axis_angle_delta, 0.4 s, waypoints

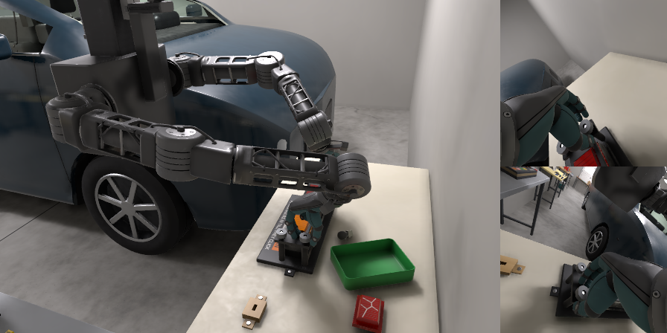R 599 -170 960, 1 0 -100, -93 38 -1, 34, tips 15 22 124, 24 71 125, 7 71 125, -10 40 66. L 600 130 964, 0 0 -100, -11 -99 0, 34, tips 15 -22 124, 23 -71 126, 7 -72 125, -10 -40 66. Base. Camera 770 -866 1517, -36 82 -45, 93 37 -6

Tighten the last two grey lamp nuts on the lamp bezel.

right position: 0.0 0.0 -0.1; rotation: -0.13 -0.61 -0.78 0.5; gripper: 2.1; thumb: 0.0 0.7 0.0; index: 0.0 -0.8 0.0; middle: 0.0 -0.9 0.0; ring: -0.1 0.0 0.0
left position: 0.0 0.0 0.0; rotation: -0.27 0.84 -0.47 0.4; gripper: 1.9; thumb: 0.0 -0.7 0.0; index: 0.0 1.0 0.0; middle: 0.0 0.9 0.0; ring: 0.0 0.0 0.0
base: 0.0 0.0 0.0
